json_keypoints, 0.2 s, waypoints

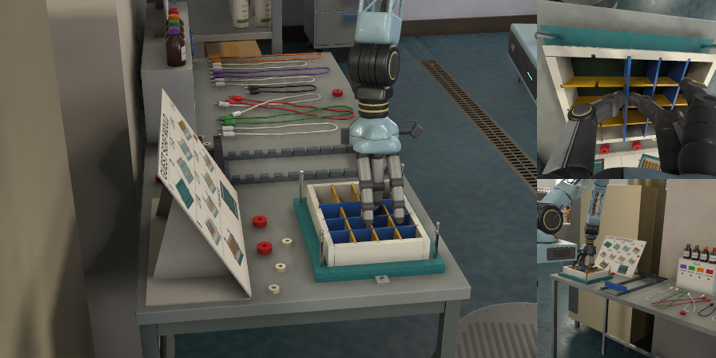R 503 339 956, -3 14 -99, -20 97 14, 0, tips 0 -11 175, 30 95 176, 0 9 178, -30 95 176. Base. Camera 571 1829 1736, 9 -89 -44, -100 -9 -2
{"arm": {"points": [506.4, 322.6, 1075.1, 505.4, 329.7, 954.9, 501.4, 349.1, 957.8], "thumb": [0.0, -11.1, 175.3], "index": [30.3, 95.0, 176.0], "middle": [0.0, 9.3, 177.8], "ring": [-30.3, 95.0, 176.3]}, "base": [0.0, 0.0, 0.000]}

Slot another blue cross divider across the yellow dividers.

{"arm": {"points": [506.0, 320.7, 1066.8, 504.7, 329.9, 946.7, 500.7, 349.2, 949.9], "thumb": [0.0, 11.4, 163.6], "index": [30.3, 94.8, 176.0], "middle": [0.0, -25.5, 157.0], "ring": [-30.3, 95.8, 175.8]}, "base": [-0.1, 0.0, 0.000]}
